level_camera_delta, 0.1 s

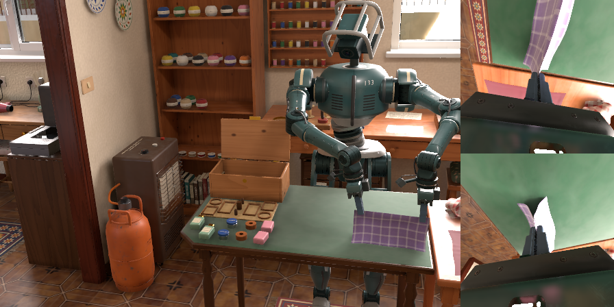R 424 850 1658, 20 98 -7, 33 0 94, 2. L 619 852 1588, -1 100 0, 32 0 95, 2. Base. Camera 1740, -2 35 94, 100 5 0

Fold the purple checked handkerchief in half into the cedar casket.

R494472506500500500502 L494472507500500500499
